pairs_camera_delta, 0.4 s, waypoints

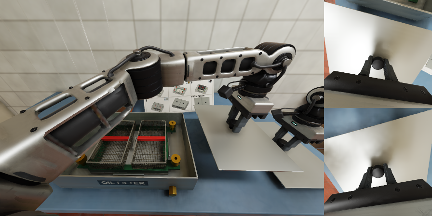R 465 139 422, 0 81 58, 1 -58 81, 31. L 243 56 367, 0 81 58, 3 -58 81, 31. Base. Head 19 36. Camera 400, 0 -81 -58

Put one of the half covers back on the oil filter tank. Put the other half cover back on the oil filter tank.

R: position x=-1 y=-82 z=-59 rotation rx=+0.2 ry=+0.0 rz=-0.1 grip=-31 | L: position x=-1 y=-1 z=-2 rotation rx=+0.1 ry=+0.0 rz=-0.1 grip=-10 | base forward=+0 left=+0 turn_left=+0.0
